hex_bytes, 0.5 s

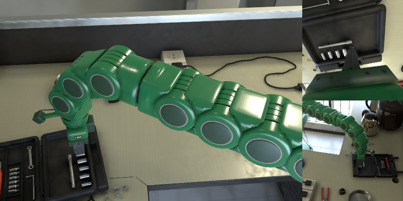R -200 715 579, -8 100 3, -28 -5 96, 0. Camera 759, 0 68 74, 100 0 0

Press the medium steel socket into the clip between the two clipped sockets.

8057FF897800800800FFF
